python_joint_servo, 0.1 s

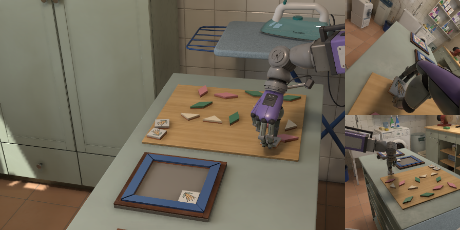R joints 10 72 25 37 -77 -102, 525 23 51, -1 -2 -100, 15 99 -2, 43, tips 15 16 122, 24 74 123, 6 74 122, -8 28 65, -17 31 57. Torso joints 706. Base. Camera 286 1260 814, 35 -80 -48, -92 -38 -4
arm.servo_j([0.181, 1.263, 0.025, 0.647, -1.343, -1.778])
arm.gripper.move(0.043)
arm.move_thumb(0.015, 0.016, 0.122)
arm.move_index(0.024, 0.074, 0.123)
arm.move_middle(0.006, 0.074, 0.122)
arm.move_ring(-0.008, 0.028, 0.065)
arm.move_little(-0.017, 0.031, 0.057)
torso.move(0.706)
base.move(0.000, 0.000, 0.000)

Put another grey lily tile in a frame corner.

arm.servo_j([0.091, 1.281, 0.022, 0.627, -1.157, -1.483])
arm.gripper.move(0.028)
arm.move_thumb(0.015, 0.026, 0.121)
arm.move_index(0.023, 0.069, 0.122)
arm.move_middle(0.006, 0.070, 0.121)
arm.move_ring(-0.008, 0.029, 0.063)
arm.move_little(-0.016, 0.031, 0.057)
